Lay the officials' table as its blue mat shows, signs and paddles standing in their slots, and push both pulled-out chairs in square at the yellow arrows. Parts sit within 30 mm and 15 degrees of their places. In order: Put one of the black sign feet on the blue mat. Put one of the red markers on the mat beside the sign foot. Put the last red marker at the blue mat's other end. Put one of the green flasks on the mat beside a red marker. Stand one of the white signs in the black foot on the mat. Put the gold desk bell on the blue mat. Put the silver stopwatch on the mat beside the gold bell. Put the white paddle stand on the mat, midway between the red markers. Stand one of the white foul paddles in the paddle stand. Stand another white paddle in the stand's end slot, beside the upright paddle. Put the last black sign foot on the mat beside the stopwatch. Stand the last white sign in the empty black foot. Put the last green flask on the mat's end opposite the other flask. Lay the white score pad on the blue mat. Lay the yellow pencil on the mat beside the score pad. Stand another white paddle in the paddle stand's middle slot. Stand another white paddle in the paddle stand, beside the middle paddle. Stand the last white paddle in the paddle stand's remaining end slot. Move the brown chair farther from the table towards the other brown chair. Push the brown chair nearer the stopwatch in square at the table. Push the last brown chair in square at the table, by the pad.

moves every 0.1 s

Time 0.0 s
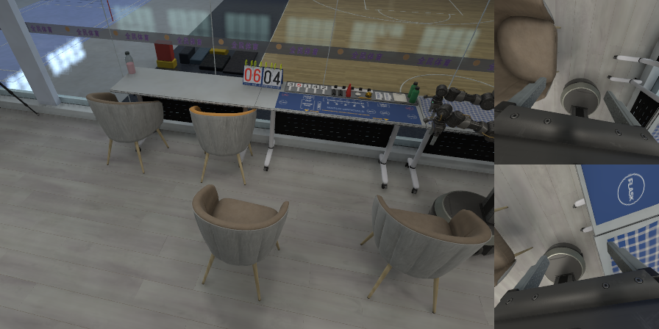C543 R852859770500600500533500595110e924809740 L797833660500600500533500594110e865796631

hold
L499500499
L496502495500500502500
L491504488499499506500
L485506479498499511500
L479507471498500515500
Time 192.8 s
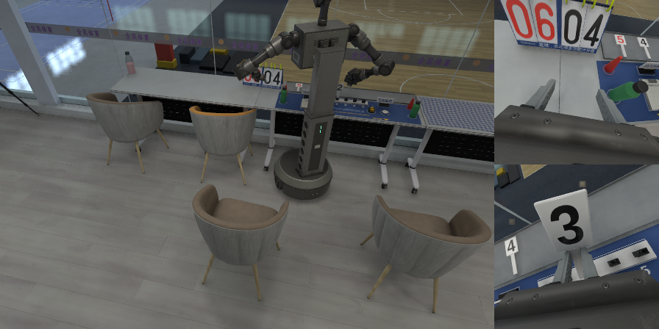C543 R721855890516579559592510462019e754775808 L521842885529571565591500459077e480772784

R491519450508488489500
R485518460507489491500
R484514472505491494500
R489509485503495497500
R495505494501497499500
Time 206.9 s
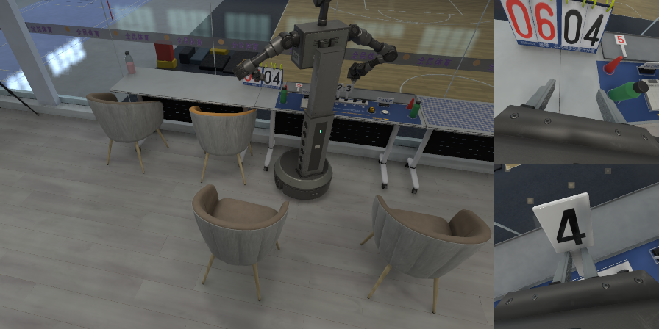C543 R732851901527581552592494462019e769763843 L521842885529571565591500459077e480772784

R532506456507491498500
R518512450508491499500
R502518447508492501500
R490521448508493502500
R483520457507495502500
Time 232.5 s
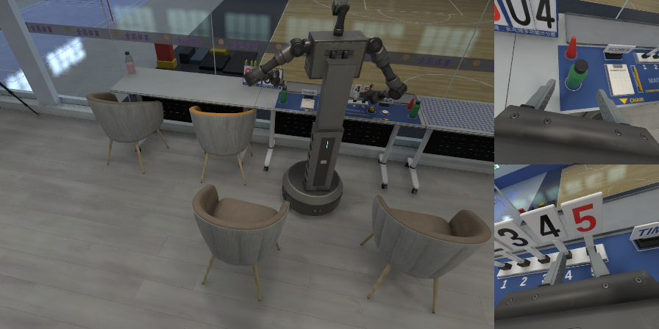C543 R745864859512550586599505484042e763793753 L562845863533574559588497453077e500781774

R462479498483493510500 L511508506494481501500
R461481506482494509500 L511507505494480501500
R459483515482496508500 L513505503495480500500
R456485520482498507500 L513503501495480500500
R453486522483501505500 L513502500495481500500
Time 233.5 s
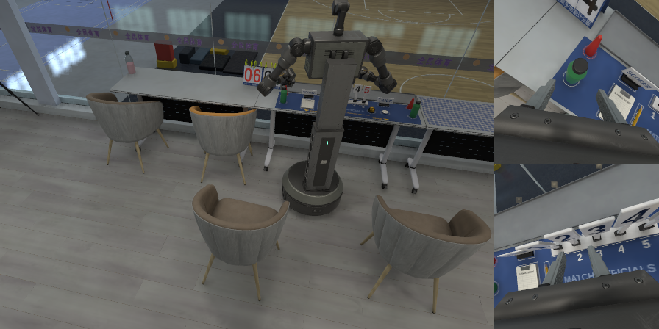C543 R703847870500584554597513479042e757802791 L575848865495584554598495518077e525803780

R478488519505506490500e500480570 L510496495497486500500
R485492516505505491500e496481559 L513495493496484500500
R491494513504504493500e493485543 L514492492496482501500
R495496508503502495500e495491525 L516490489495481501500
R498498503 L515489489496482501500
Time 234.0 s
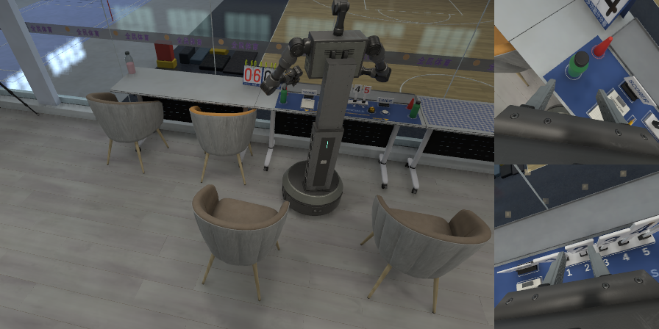C543 R694842878518578560596500471042e756793817 L581845861479587544588497547077e533806788

L514491490496485500500
L510493492497489500500
L506496496498493501500
hold
L500500500500499500500
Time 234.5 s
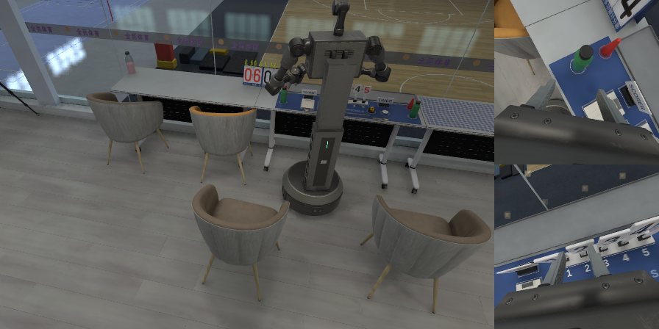C543 R694841878518578560596500471042e756793817 L586842858472589536579500561077e540808792

hold
hold
hold
hold
B497500504
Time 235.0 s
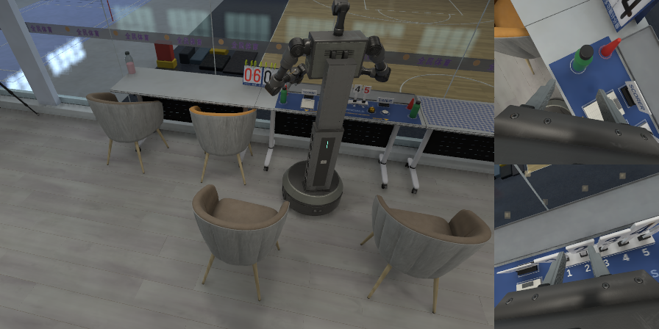C543 R694841878518578560596500471042e756793817 L586842858472589536579500561077e540808792

B490500514
R500499499 B479499529
R499498497 L499499497 B469499544
R498497496 L498498495 B460498556
B454497565
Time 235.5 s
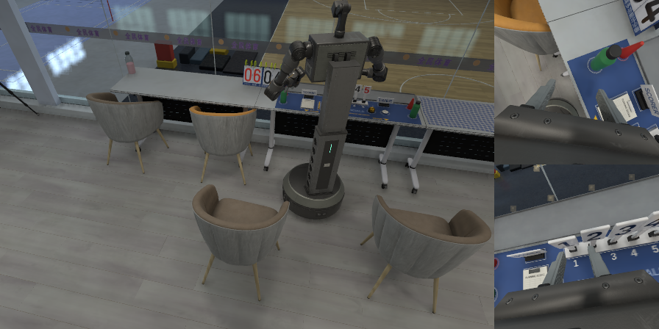C543 R684842874512578561598500480042e749793818 L577842843469589533573500568077e538808768

R499499499 B449497573
B447496574
L501500500 B445496576
B447496572
B451497566
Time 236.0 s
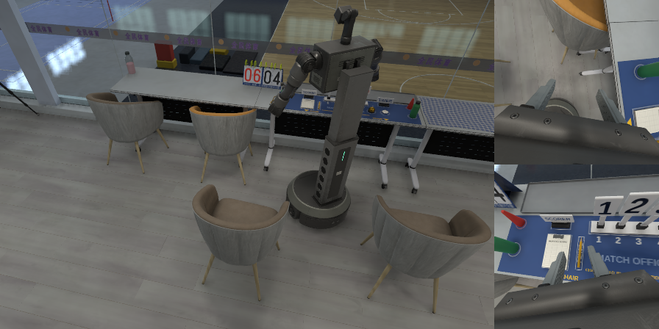C543 R656841854496578563600500507042e733793818 L561842795461589524552500585077e544808712

B457498559
B466498547
L500501504 B474499536
R500501503 B485499520
R501501502500500500500 L500500503 B495500507
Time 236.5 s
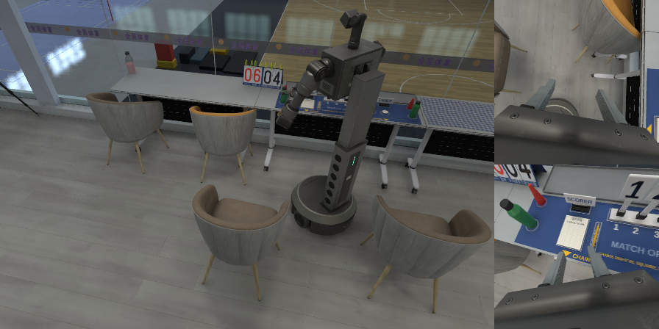C543 R641841835484578561597500525042e725793815 L559842761457589517536500593077e555808681

B502500504
L500501503 B506500509
L499501502 B509500515
B511500521
L499500499 B514500526
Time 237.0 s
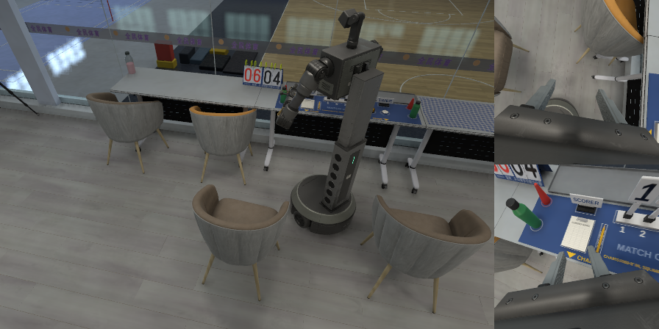C543 R635841838482578560596500528042e720793821 L556842761457589515532500595077e554808681

B517500531
B521500536
L499501500 B523501541
R498501501 B526501546
R498500500 B529501549
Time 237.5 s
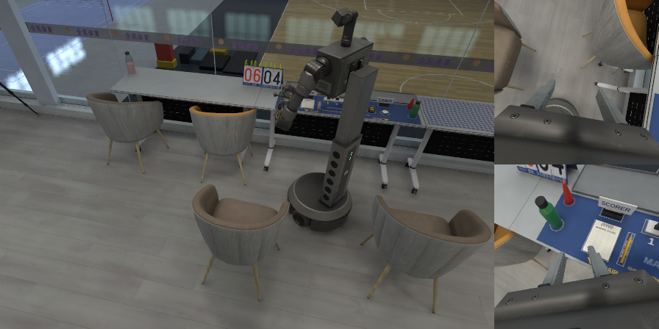C543 R611841842474578557591500541042e697793836 L542842754455589509519500598077e551808675

B531501553
B533502559
B536502563
B538502565
R499500499 B540502569
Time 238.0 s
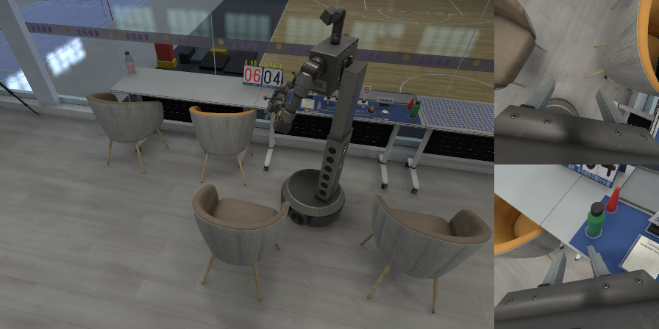C543 R571841842463578551581500559042e656793855 L523842742454589499498500600077e549808667

L499500499 B542503573
L500500499500499500500 B544503577
L499500499 B545503579
R499500499 B547504581
B549504584
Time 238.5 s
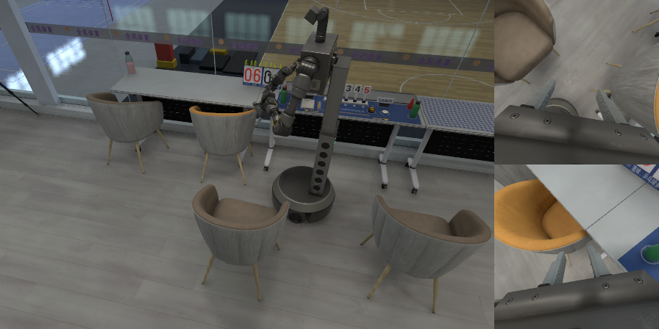C543 R521841830450578538561500579042e600793866 L503842721456589486470500595077e548808655

B550504585
B550504586
B551505588
B552505588
B552505587
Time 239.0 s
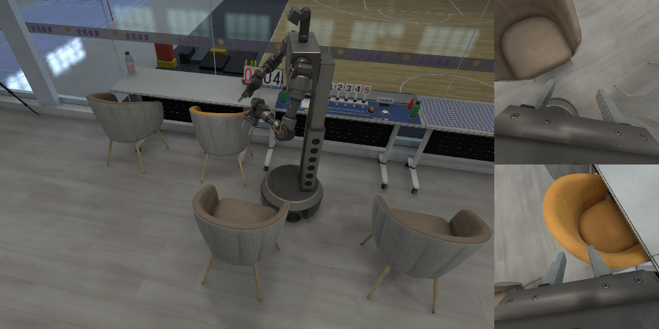C543 R471841799441578520533500594042e534793858 L488842690463589473441500581077e551808642

B552505587
L501500499 B552505587
B553505587
B552505587
B551505587
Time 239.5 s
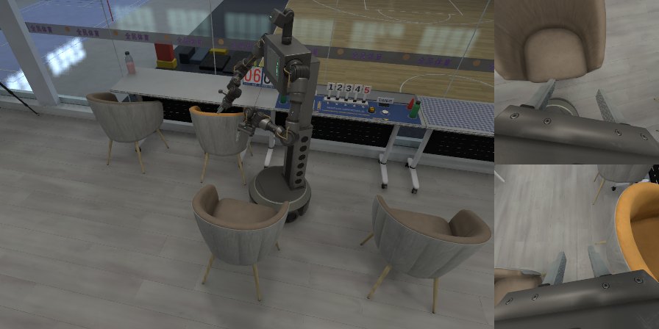C543 R431841753437578500501500600042e472793829 L483842655474589462418500557077e559808631

B550504584
B550504583
B549504583
B548504583
B546504579
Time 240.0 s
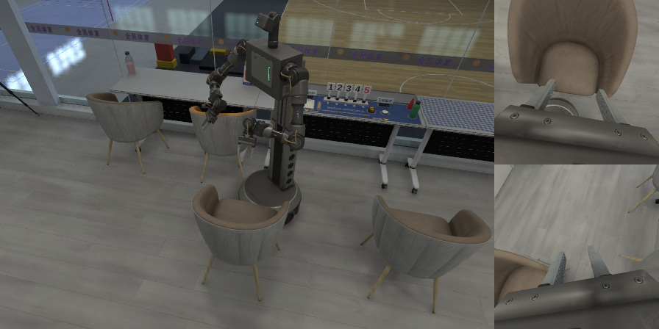C543 R410841700440578481470500595042e425793785 L489842622487589456404500530077e568808622

B544504574
B543504572
R501499501 B540504567
B539504565
L500500500 B536503559
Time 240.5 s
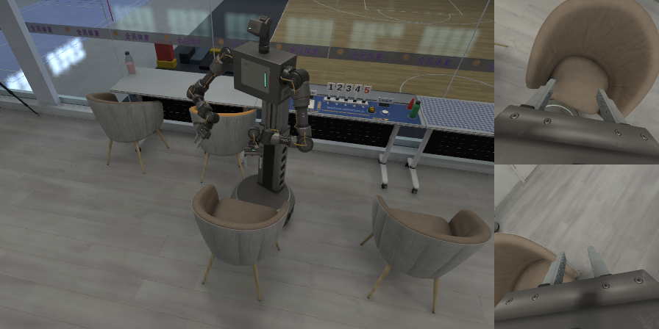C543 R405841655447578467448500585042e397793737 L501842599498589454400500505077e579808618

B534503555
B532503552
B529502546
B527502540
B524502536
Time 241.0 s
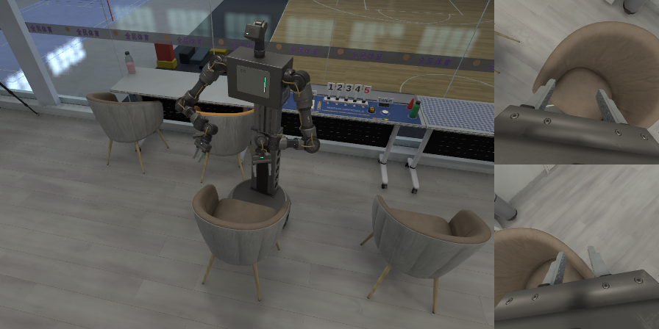C543 R411841614455578456430500571042e386793697 L516842581508589455401500483077e587808617

B521502532
R500500501 B518501526
L499499501500501500500 B515501522
R499499502 B513501519
B510501515
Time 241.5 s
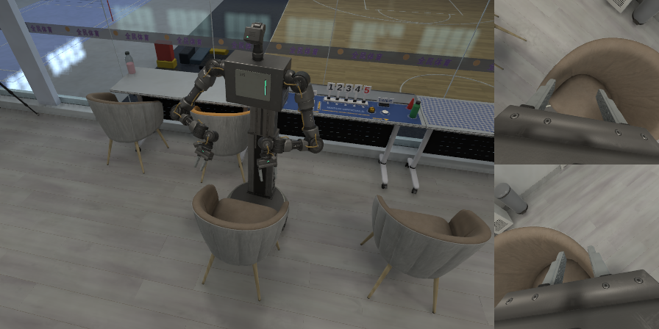C543 R416841595460578451423500563042e382793675 L524842573512589456404500473077e591809616

L500500500 B506501510
B503501505
hold
hold
hold
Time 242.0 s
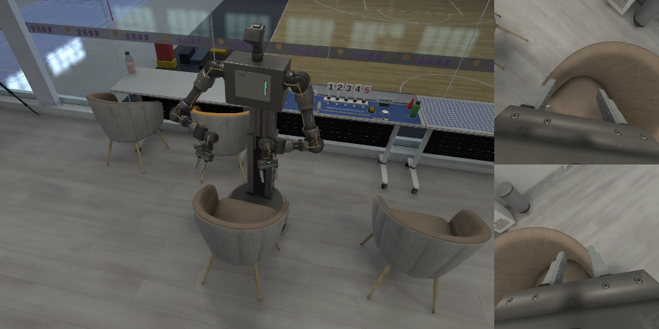C543 R417841592461578451422500562042e382793671 L525842571513589456404500472077e592809616

L500500500
hold
hold
hold
hold
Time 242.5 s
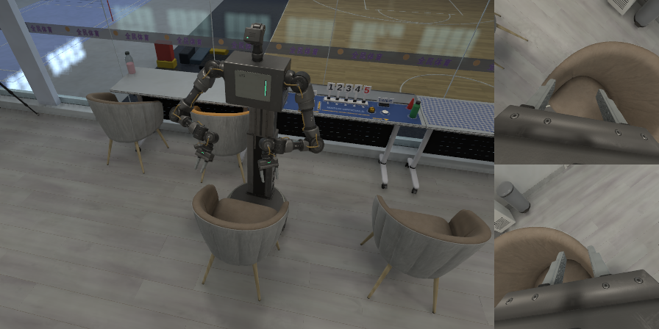C543 R417841592461578451422500562042e382793671 L526842571513589456404500472077e592808616

R500511504501498498540 L505510500501503501532 B500500500
R500523508503496497540 L510523499502507502500
R500538514504493495540 L517538499503511503500
R501547518505491493540 L520546499503514504500
R499552520506490492540 L522551499504516504500
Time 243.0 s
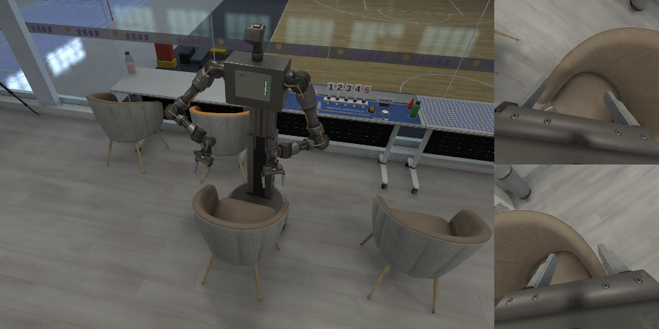C543 R417854596470582451417502556077e376787669 L531855571504591458401498484107e600808623

R500554521507490491533 L522552498504516504500
R499554522507490491500 L522553500504516505500e513500528
R500554522506490491500 L523552500503516505500
R500553521506489492500e503505505 L524552499504516505500
R501554521506489492500e506507502 L524553498504516505500
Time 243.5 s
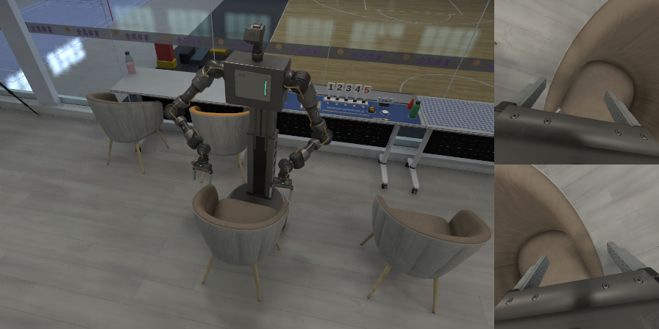C543 R417883607492590458409510540110e375786672 L543883570486593467401490514109e608807633

R500553520506490492500e509509500 L523552499504516505500
R500552520506491492500 L521551499504516504500
R500553513505492494500 L515553498503514503500
R502553504504494495500 L508553495503510502500
R503547494 L499548493502505502500
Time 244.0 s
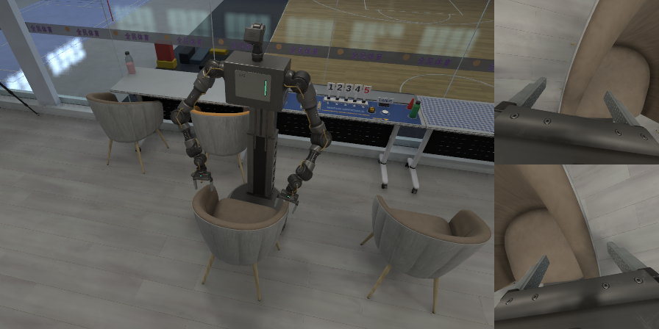C543 R417909613507593465406517528110e384794670 L550908569474594476408483534109e605807626

R503538489501499499500 L494540490
R503529490 L492531493500500500500
R501521492500500500460 L493522495500500499460
R500513496500500500460 L496513498500500499460
R500506498500500501460 L498507499500500500460
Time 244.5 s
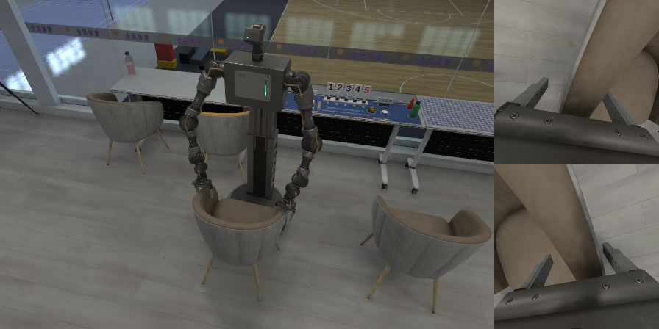C543 R418921609508594466406518528094e398802664 L547920566473594477408482535103e590810619

R500502499500500501460e502500496 L500503500500500500460
R500500500500500500460e500499496 L500500499500500500460
R504499499500500499462 L500500500500500499460
R507498497 L503500498500499499470
R505495493 L502497494
